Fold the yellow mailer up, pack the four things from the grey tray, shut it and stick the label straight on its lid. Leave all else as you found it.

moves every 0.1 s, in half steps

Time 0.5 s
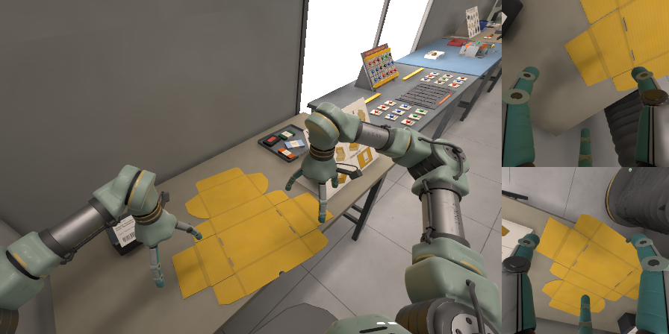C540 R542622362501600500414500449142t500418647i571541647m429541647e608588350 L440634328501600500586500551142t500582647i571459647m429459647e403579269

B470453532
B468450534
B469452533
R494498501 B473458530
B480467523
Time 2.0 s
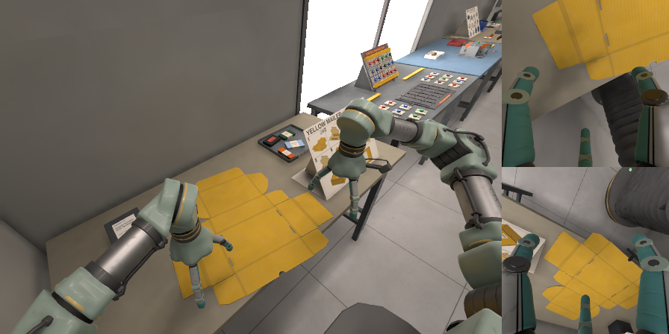C540 R559623364500600499422500438142t500418647i571541647m429541647e625588361 L462633317500600500579500562142t500582647i571459647m429459647e434579253

R495510509500508498500 L486506502500484500500t500498501i497502501m503502501
R494524523498516498500 L477512510498470500500t500491503i488507504m512507504
R490536534498522498500 L468520515496456501500t500495500i496502500m504502500
R486540539497524496500 L465522520496452501500i498501499m502501499
R485540541497526496500 L463524520496450501500t500500499i502499499m498499499
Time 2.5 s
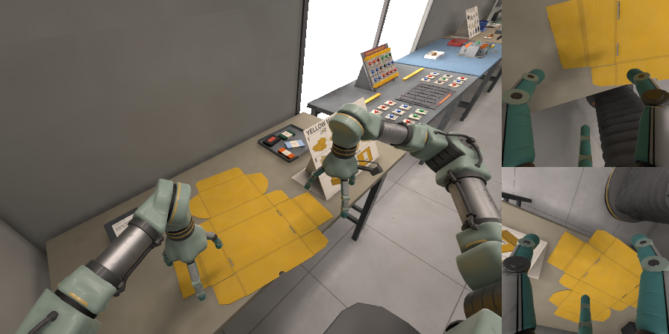C540 R557628369501600498415500447142t500418647i571541647m429541647e623590362 L457636320500600498562502578135t500576647i565462648m435462647e435581254

R484538539497526496500 L465522522496450503500t500493502i489506503m511506503
R484538539499526496500 L465522522496450503500t500500499i501500499m499500499
R485540541499526496500 L468522526496450503500t500495501i493504501m507504501
R483540541499526496500 L470522527496450501500t500504498i506497497m494497497
R483540541497526496500 L470522529496450501500
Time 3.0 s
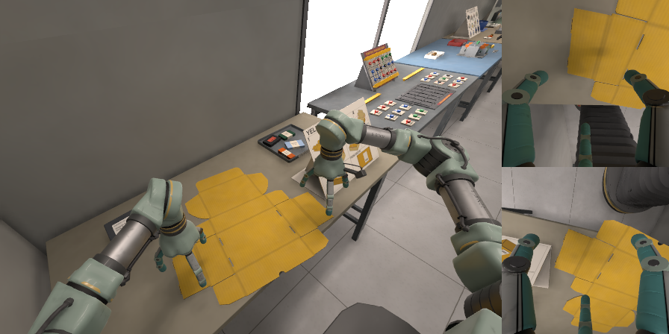C540 R554637378504600496407502464142t500418647i571541647m429541647e619595363 L451641325500600495532505595128t500574647i562464648m438464648e436584258

R481540542498524498500 L471522533496450501500
R483540543498524498500 L471524533496450501500
R481540544500526498500 L472524537496450501500i501499500m499499500
R481540544499526496500 L472524539496450503500
R480542540499526496500 L476528540496452503500
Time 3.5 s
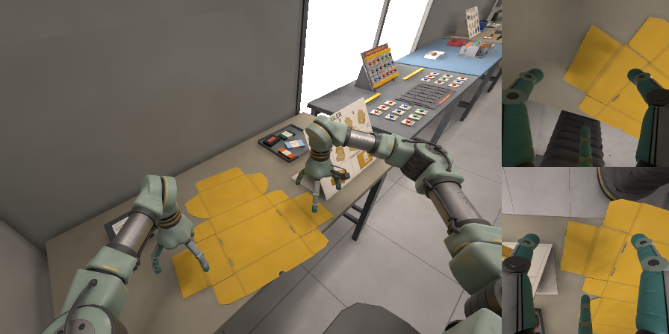C540 R550645387505600493402503480142t500418647i571541647m429541647e613599365 L445646333502600492498508600136t500576646i566462647m434462647e441588266

R478544536497524496500 L480534540496452503500
R477550532497526496500 L489542540496450501500
R474554527497526496500 L494550539496450501500
R472556525497526496500 L501556540496450501500
R473554523500524498500 L505558540496454503500
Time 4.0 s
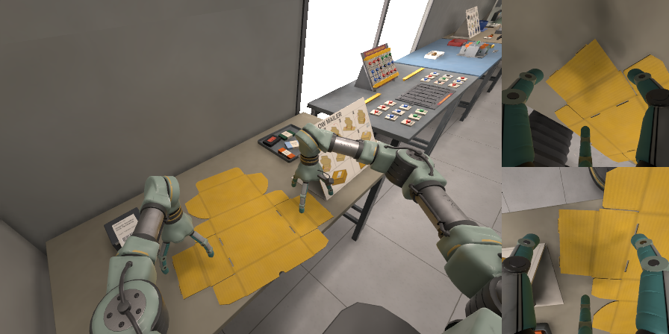C540 R545656394506599490400506498142t500418647i571541647m429541647e605605366 L443656342505599490464512593136t500576646i566462647m434462647e451595277

R480538515500518498500 L505542528498466502500
hold
hold
L503500493
hold
